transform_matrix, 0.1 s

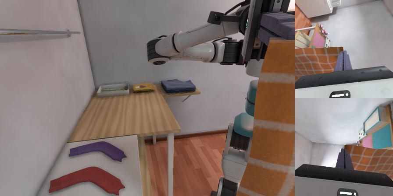R 568 -135 1306, 98 17 -13, -14 0 -99, 2. L 565 135 1306, 98 -17 -14, 14 0 99, 2. Base. Camera 805 -181 1322, -77 -49 -40, -52 85 -6
right matrix: 0.171 -0.137 0.976 0.568 -0.985 0.002 0.173 -0.135 -0.026 -0.991 -0.135 1.306; gripper: 0.002
left matrix: 0.169 0.137 0.976 0.565 0.985 -0.001 -0.171 0.135 -0.023 0.991 -0.135 1.306; gripper: 0.002
base: 0.000 0.000 0.000

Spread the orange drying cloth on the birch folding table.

right matrix: 0.172 -0.138 0.975 0.567 -0.985 0.002 0.174 -0.135 -0.026 -0.990 -0.136 1.306; gripper: 0.000
left matrix: 0.167 0.139 0.976 0.565 0.986 -0.001 -0.169 0.135 -0.022 0.990 -0.137 1.306; gripper: 0.000
base: -0.008 -0.001 0.106
